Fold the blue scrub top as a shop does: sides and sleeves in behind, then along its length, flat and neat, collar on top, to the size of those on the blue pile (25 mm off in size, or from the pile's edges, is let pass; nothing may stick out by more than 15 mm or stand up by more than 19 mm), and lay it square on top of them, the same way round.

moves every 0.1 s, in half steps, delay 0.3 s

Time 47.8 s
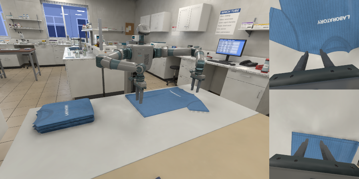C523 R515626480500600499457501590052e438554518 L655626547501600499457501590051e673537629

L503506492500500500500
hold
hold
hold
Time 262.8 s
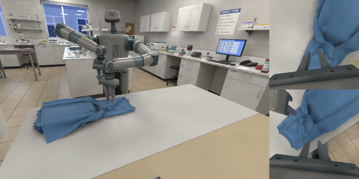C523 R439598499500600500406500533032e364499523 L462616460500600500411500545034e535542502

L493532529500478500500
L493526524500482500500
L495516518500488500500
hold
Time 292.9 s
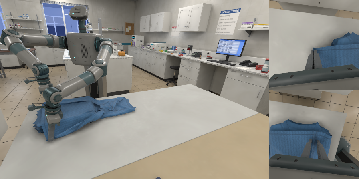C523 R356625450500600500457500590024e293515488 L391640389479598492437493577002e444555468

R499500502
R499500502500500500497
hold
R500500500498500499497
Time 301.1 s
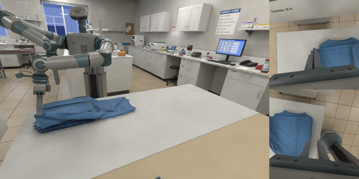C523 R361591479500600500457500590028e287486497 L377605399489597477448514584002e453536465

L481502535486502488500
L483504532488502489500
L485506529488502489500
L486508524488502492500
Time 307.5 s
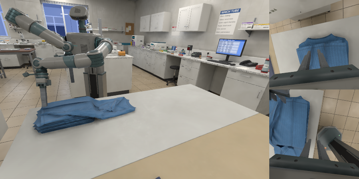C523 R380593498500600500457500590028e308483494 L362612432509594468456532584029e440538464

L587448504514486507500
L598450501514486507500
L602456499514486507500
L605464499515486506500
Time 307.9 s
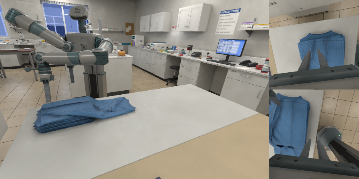C523 R380593498500600500457500590028e307483494 L372603433507597477449523583029e453534465

L600472498515486506500
L595482499514486505500
L589488500509486504500
L585496502508486503500e569494527
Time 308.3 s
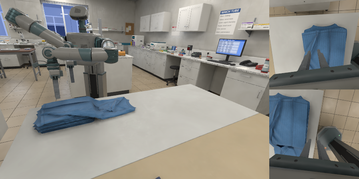C523 R380593498500600500457500590028e307483494 L389596433504599486441514580029e469531469

L583498503506484502500
L579502501506486502500
L578502500506486502500
L575506500506486502500
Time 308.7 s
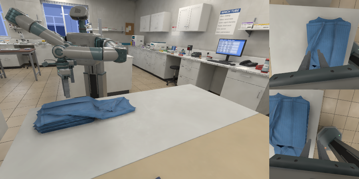C523 R380593498500600500457500590028e307483494 L404595433502600492435508576029e481530473

L575508500506486502500
L570512500506488502500
L568514500506488502500
L565516501506490502500
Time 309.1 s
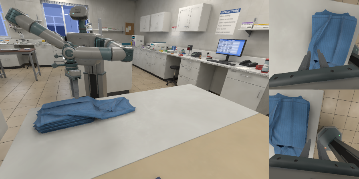C523 R380593498500600500457500590028e307483494 L417595432502600496429504570029e490531478

L560516500504490501500
L542510499
hold
L506500502500498500500
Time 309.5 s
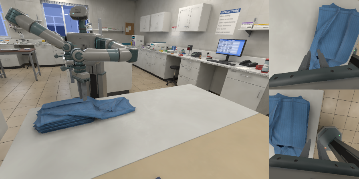C523 R380593498500600500457500590028e307483494 L428598432500600499425501566029e497532482

hold
hold
hold
L492504504500506500508
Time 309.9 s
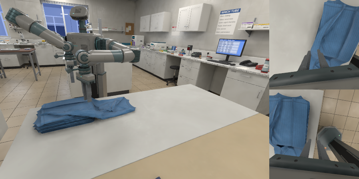C523 R380593498499600500457500590028e307483494 L432599431500600500423500564029e499533484

L484510506500512500500
L476520508500520500500
L472526510500526500500
L470536509500530500500
L469544510500532500500
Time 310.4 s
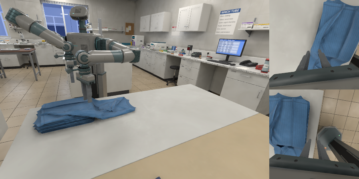C523 R380593498499600500457500590028e307483494 L432600432500600500424500565037e499533483

L473550511500532500500
L476554510500532500500
L479556510499528502500
L482556509499522502500
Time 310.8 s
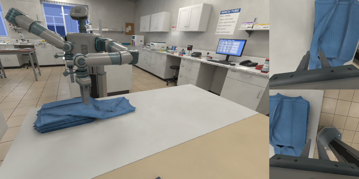C523 R380593498499600500457500590028e307483494 L427607433500600501437500578037e495537482

L487554508498516499500
L491546506498512499500
L494530505500508500500
hold
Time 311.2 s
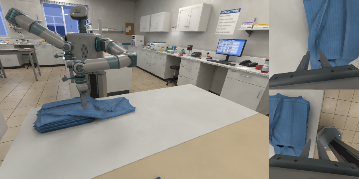C523 R380593498499600500457500590028e307483494 L423616434500600500450500586037e493542481

hold
hold
hold
L499498502500500500497
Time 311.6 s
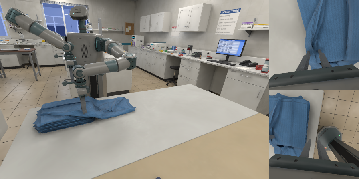C523 R380593498499600500457500590028e307483494 L423621434500600500454500589037e493544481

hold
L499498502500500500497
L498498503498500499497
L498498503498500499497
L498498503500500500497
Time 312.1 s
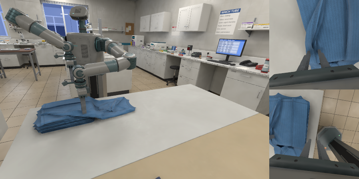C523 R380593498499600500457500590028e307483494 L423622434500600501454499589033e493544481

L499498502500500500497
L499498502500500500497
L499498502500500500497
L498498503500500500497
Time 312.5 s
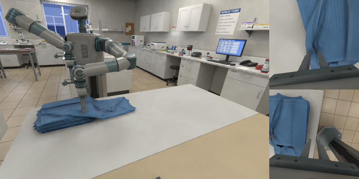C523 R380593498499600500457500590028e307483494 L423622434500600500454500589027e493544481

L498498503500500500497
L498498503500500500497
L499496502500500500497
L499496502500500500497
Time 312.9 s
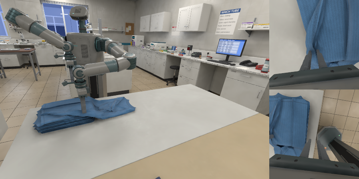C523 R380593498499600500457500590028e307483494 L423622434500600500454500589021e493544481

L499496502500500500497
L499498502500500500497
L499498502500500500497
L498498503500500500497
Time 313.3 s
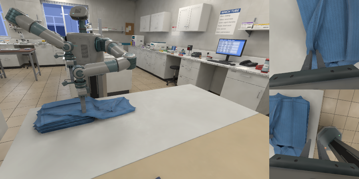C523 R380593498499600500457500590028e307483494 L423622434500600500454500589015e493544481

L498498503498500499497
hold
L499498502500500500497
hold
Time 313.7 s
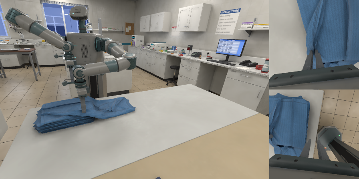C523 R380593498499600500457500590028e307483494 L423622434500600500454499589009e493544481

hold
hold
L498498503500500500497
hold
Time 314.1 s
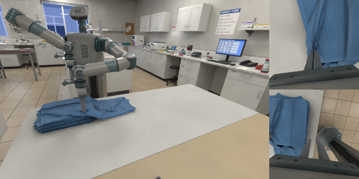C523 R380593498499600500457500590028e307483494 L423622434500600500454500589004e493544481

hold
L498498503498500499507
hold
L499494502
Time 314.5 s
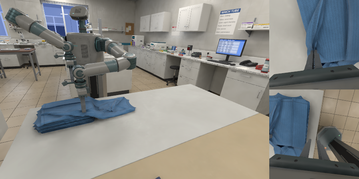C523 R380593498499600500457500590028e307483494 L423622434500600500454500589003e493544481

L499486502
L499476502
L499466504e501478496
L499458504e501474496
